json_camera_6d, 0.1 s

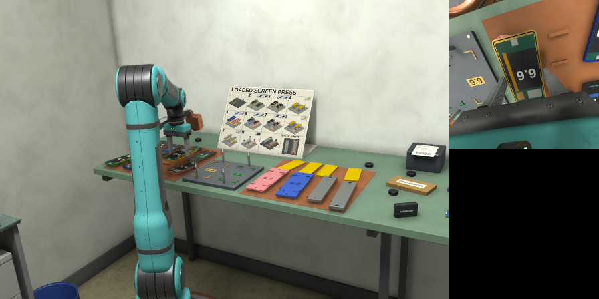R -187 10 1931, 6 95 32, -83 -13 54, 73. Base. Camera 683, -7 -95 -32
{"arm": {"position": [-0.187, 0.010, 1.931], "rotation": [-0.551, 0.300, -0.779, -0.832, -0.126, 0.540], "gripper": 0.073}, "base": [0.000, 0.000, 0.000]}

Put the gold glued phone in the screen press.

{"arm": {"position": [-0.137, -0.001, 1.896], "rotation": [-0.548, 0.304, -0.780, -0.834, -0.119, 0.539], "gripper": 0.068}, "base": [0.000, 0.000, 0.000]}
